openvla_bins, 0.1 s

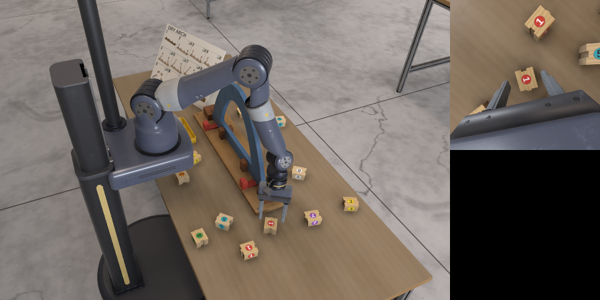R 162 231 1397, -7 92 38, -98 -13 13, 66. Base. Camera 1170, 1 -74 -67

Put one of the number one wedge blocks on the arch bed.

128 128 128 128 128 128 154 128 128 128
